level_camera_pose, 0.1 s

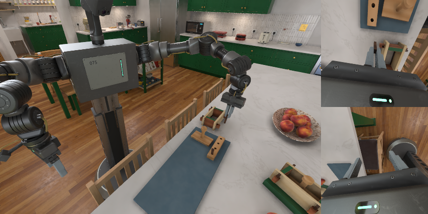R -371 494 333, 13 99 -9, -84 16 52, 80. L 387 524 694, -7 99 -9, -72 1 70, 7. Base. Camera 667, 0 56 83, 100 -1 0
R407624333513599491416516552080 L597631423493599491428501570007 B500500500

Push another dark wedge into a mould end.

L602630431492599490452505588000
